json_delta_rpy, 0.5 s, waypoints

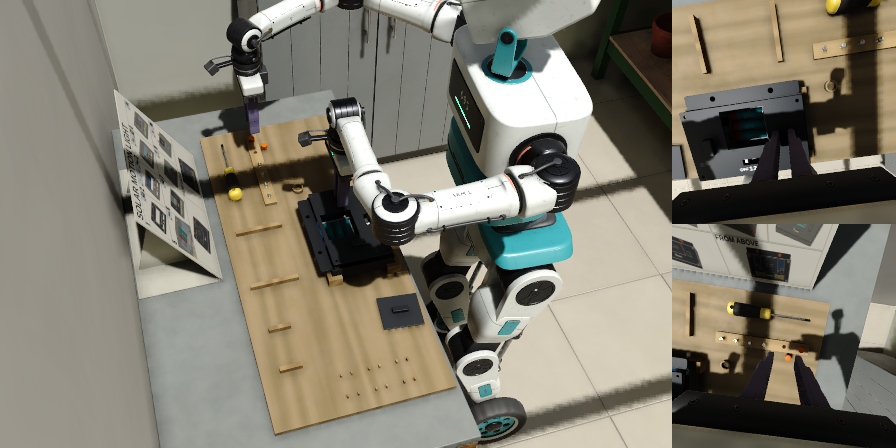R 567 -294 985, 1 0 -100, 8 -100 0, 37. L 397 -44 943, 2 1 -100, 8 -100 -1, 15. Base. Camera 665 1165 2312, -13 -63 -76, -98 20 0

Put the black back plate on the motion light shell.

{"right": {"position": {"x": 0.1, "y": 0.5, "z": 0.3}, "rotation": {"roll": 0.2, "pitch": -0.1, "yaw": -0.6}}, "left": {"position": {"x": 0.8, "y": 1.0, "z": -10.9}, "rotation": {"roll": 0.1, "pitch": 0.0, "yaw": 0.0}, "grip": 0.00}, "base": {"forward": -0.2, "left": 0.0, "turn_left": 0.0}}
